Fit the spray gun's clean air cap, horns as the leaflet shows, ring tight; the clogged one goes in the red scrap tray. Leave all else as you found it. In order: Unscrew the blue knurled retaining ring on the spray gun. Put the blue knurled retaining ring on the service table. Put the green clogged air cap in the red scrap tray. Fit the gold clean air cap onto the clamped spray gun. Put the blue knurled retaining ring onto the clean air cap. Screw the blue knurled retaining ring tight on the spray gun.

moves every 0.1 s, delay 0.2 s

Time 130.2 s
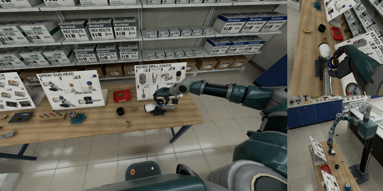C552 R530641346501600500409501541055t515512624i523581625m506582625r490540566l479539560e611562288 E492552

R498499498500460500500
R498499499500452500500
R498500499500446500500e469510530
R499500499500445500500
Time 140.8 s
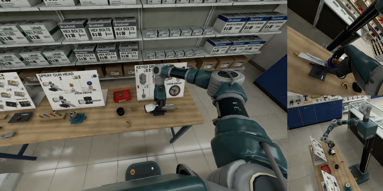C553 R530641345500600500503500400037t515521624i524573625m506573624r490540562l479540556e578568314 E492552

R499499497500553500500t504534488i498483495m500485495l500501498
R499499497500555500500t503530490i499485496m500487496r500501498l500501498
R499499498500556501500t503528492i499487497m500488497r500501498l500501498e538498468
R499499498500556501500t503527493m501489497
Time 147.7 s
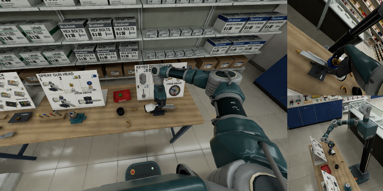C553 R530641345500600500515500401038t515521624i524574625m506573624r490540563l479539557e576569315 E492552

R499499497501530500500r500500497l500500498
R499499497500540500500t505540484i497480495m500482494r500501497l500501498e523502487
R499499497500549500500t505537487i497481496m500483495l500501498
R499499497500554500500t505534488i498484496m500485495r500501498l500501498
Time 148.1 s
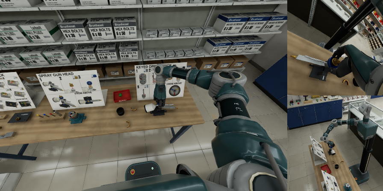C553 R530641345500600501489501401037t514521624i524573625m505573624r490540560l479539554e580569313 E492552

R499499497500555501500t504531490i498485497m500486496e539499470
R499499497500556501500t504528492i498486497m501488497r500501499l500501499
R498499497500556500500t503526493i498488497m501489497l500501499
R498499497500554500500t503525494m500490497r499502499e531491468
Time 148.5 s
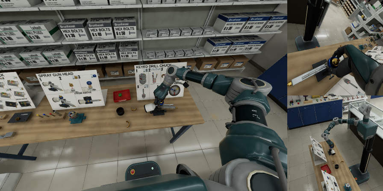C553 R530641345501600500423501436037t514521624i524573625m505573625r490541557l478541552e595569303 E492552

R498499497500546501500t504524494i499489498e522486477
R499499498501539501500t505527492i499488497m500488496
R499499498501535500500t506533489i498485496m500486495
R498499497500533500500t506538486i498482495m500483494
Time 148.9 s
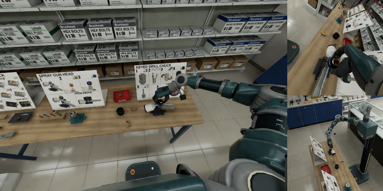C552 R530641346501600500400501508038t513520624i524573625m506573625r490542556l478542551e607565291 E492552

R497499497500531501500t506541484i497479494m500481493
R497499497500529501500t506542483e505507491
R497499496500529500500t506540484e504515491
R497499497500534500500t506538486i498481495m499482494e502522492
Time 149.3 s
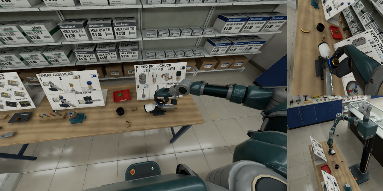C552 R530641346501600500416500555037t514521624i524573625m506573625r490543556l478542551e611562287 E492552

R497499497500538500500t506535488i498482496m499483495e498530494
R497499498500542500500t505532490i498484497m500485496
R498499498500548500500t505529491i498485497m501486496
R498499498501552500500t504527492i498486497m501487496
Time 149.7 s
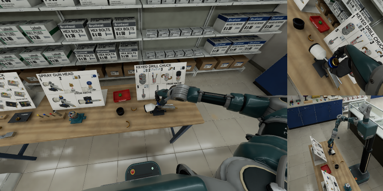C552 R530642346500600500453500588037t514521624i524574625m505573625r490543556l478542551e611571284 E492552

R497499499501550499500t504525493m500488496
R497499499500543499500t503525493i498486497e471518525
R498499499500533500500t503527492i498485497m500487496
R498499499500522500500t504531490i498483496m500485495
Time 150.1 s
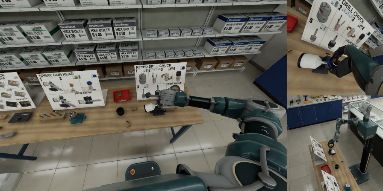C552 R530642346500600500524500597038t515521624i524574625m506574625r490543556l478542551e602582292 E492552

Rt504532489
R498498499500503500500t504533489
Ri498482496m500484495
hold
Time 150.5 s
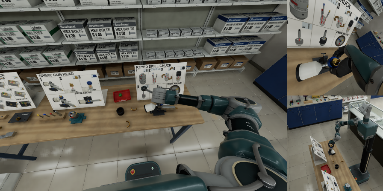C552 R530642345500600500555500584038t515521624i523574625m506574625r490543556l478542551e595586297 E492552

Rt502520495i499489498m500490497
R498499499500499500500t500504500i500498500m500498500
Rt500499500i500501500m500501500
R499499499500499500500t500499500i500502500m500502500
R499499498500495500500t500499500i500502500m500502500e505494498
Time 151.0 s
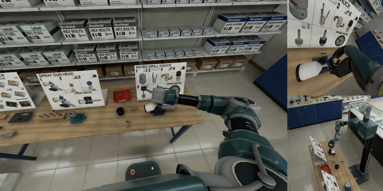C552 R530642346500600501555500584040t515519625i524575626m506574625r490543556l478542551e595586297 E492552

R499499498500488500500t500498500i500502500m500502500e510491495
R499499499500479500500t500492500i500507500m500507500r500499502l500499502
R500500498500468500500t500493500i500505500m501508500r500499504l501497503
R500499498500458500500t501496500i500502500m501504500r501497505l501498505
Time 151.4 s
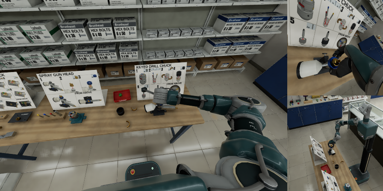C552 R530641346500600500544500590045t514517624i524578626m506578625r490543556l478542551e597584296 E492552

R500499498500451500500m500499500r500499506l501499503e529475474
R499499498500449500500m500498500l500500502
R499499499500453501500r500501503l500500502e516472487
R499500499500458501500r500500502e509469497
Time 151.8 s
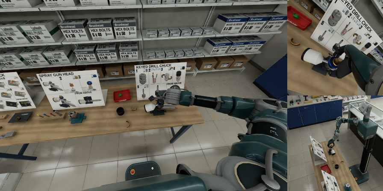C552 R530642345501600500480501598055t515512624i524581626m506582625r490540563l479539556e607577288 E492552

R499499500500464501500r500500502l501500502e504472502
R500499500500469501500
R500499499500471501500l500500502e498488505
R500499499500472501500
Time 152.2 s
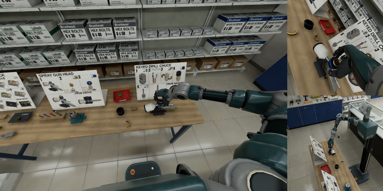C552 R530642345501600500432501573055t515512624i524581626m506582625r490540565l479539558e611565286 E492552

R499499500501471500500l500500501
R499500499500468500500
R499500498500467500500
R498499498500463501500
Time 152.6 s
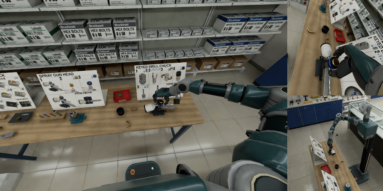C552 R530642346501600500405501532055t515512624i524581626m506582625r490540566l478539560e610562288 E492552

R499499498500455500500e478508525
R499500499500448500500
R498499500500445500500
R498500499500444500500e461505532
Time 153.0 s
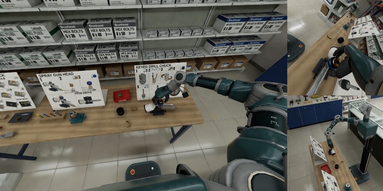C552 R530642345500600500402500481055t515512624i524581626m506582625r490540566l479539560e603566296 E492552

R499500498500444499500
R500500498500447499500e461498527
R500499499500451499500
R501499499501458498500
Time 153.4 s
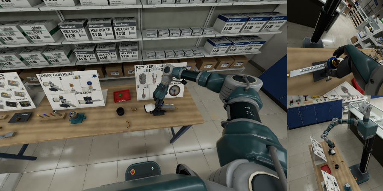C553 R530642345499600500457500410055t515512624i524581626m506582625r490540566l479539560e588568308 E492552

R501500499501467498500
R500500499500478499500
R499499499500490499500
hold
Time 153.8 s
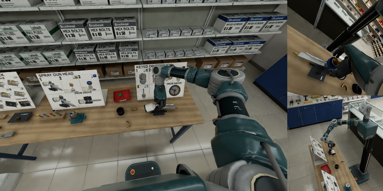C553 R530641345499600500509500400055t515512624i524581626m506582625r490540566l479539560e577567315 E492552

R500500499
hold
Rt500505500i500496500m500495500
Rt500510500i500490500m500490500
R499499499501501500500t500512500i500488500m500488500
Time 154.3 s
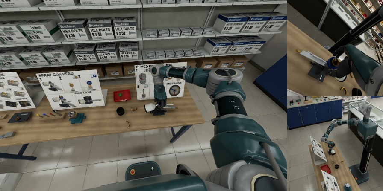C553 R530641345500600500518500402055t515512624i524581626m506582625r490540566l479539560e576567315 E492552

R499499499501502500500t500502499i500499499m500499499
Rt501515497i499494498m500496498r500500498l500500498
R499500499500501500500t503532491i498486496m499488495r500500497l501500497
R499499498500504500500t504541485i498480495m499482493r500500497
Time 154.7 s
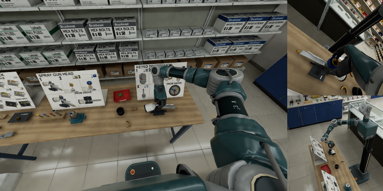C553 R530641345500600501516501401041t515517625i524574626m506574626r490540566l479539560e576567315 E492552

R499499497500511500500r500500497l501501497e503499499
R499499497500521500500t505542484i497477494m500479493r500500497
R499499497500534500500r500500497l500500498
R499499497500545500500r500500497l500500498e526503485
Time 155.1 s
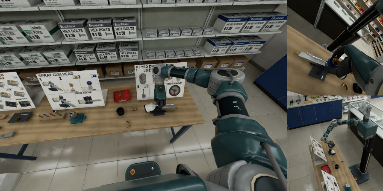C553 R530641345500600501508501400037t515521624i525573625m506573624r490540562l479539556e577567314 E492552

R499499498500552500500t505542483l500500498
R499499498500556500500t505540484i497480494m499482493r500501497l500501498
R499499498500558501500t504538486i497481495m499483494l500501498e540497469
R499499498500558501500t504537487
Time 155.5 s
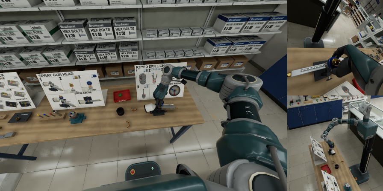C553 R530642345501600500440501420037t515520624i524572625m506572625r490540559l479540553e588568308 E492552

R499499498501557500500r499501499l500501499
R498499498501553500500t504536487i498481495e528488471
R498499498501543501500
R499499498500533501500t505536488m501483494r500501499e512486487
